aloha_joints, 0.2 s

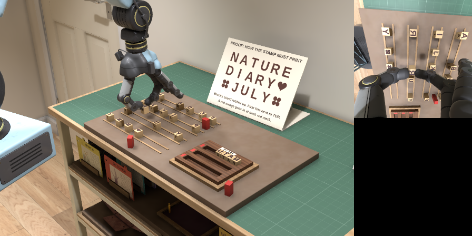R joints -1 29 -8 126 7 23 5, 582 -56 76, 4 -2 -100, 96 -29 4, 11, tips 0 -20 158, 30 114 165, 0 14 160, -30 113 167. Torso joints 540. Camera -443 -854 695, 74 49 -46, 53 -84 -5
[-0.017, 0.498, -0.135, 2.200, 0.127, 0.410, 0.082, 0.07, 0.000, -0.020, 0.158, 0.030, 0.114, 0.165, 0.000, 0.014, 0.160, -0.030, 0.113, 0.167, 0.540]

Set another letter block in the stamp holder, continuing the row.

[0.096, 0.489, -0.123, 2.213, 0.122, 0.406, -0.015, 0.05, 0.000, -0.018, 0.157, 0.030, 0.114, 0.166, 0.000, 0.012, 0.159, -0.030, 0.118, 0.162, 0.540]
